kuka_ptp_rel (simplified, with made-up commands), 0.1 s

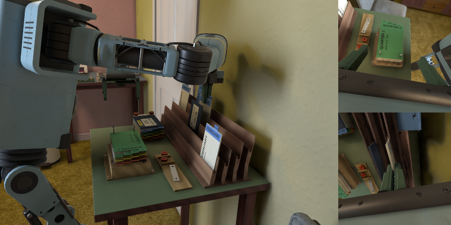R joints 92 48 -73 85 -97 96 -30, 532 -322 200, -3 3 -100, 91 -42 -4, 3. L joints 88 13 -85 112 -84 54 -29, 256 -144 225, -38 -64 -67, -86 51 0, 110. Torso joints 486. Base. Camera -246 -952 470, 64 70 -31, 74 -67 2

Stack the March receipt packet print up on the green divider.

R: PTP_REL {A1 0.53, A2 0.02, A3 0.21, A4 0.10, A5 0.31, A6 0.65, A7 0.11}
R: GRIP(0.4)
